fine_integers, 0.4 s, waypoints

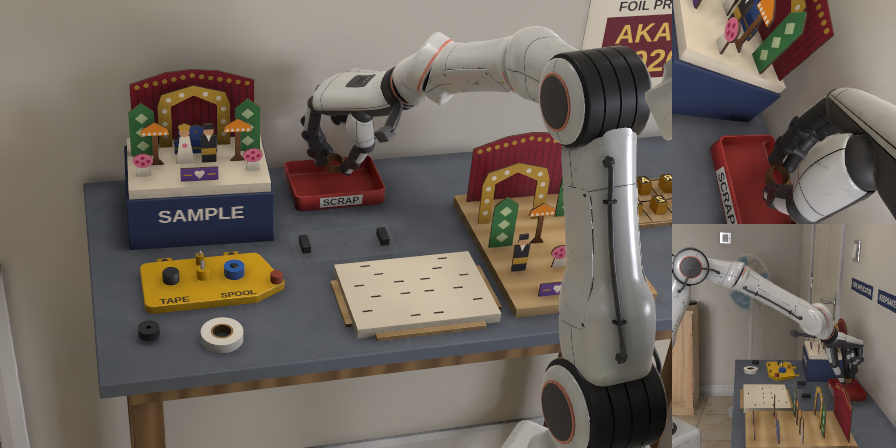R 640 -350 68, 18 -18 -97, 98 1 19, 22, tips 22 44 177, 34 86 179, 9 89 178, -14 61 79, -31 59 72. Camera -136 987 1025, 41 -71 -58, -85 -52 4
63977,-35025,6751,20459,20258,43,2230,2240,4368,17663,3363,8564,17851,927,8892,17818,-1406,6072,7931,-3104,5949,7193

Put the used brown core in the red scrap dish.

63676,-35307,3078,20457,20252,56,725,2417,5329,17437,3290,7858,17656,917,8454,17680,-1417,6043,7956,-3031,5912,7230
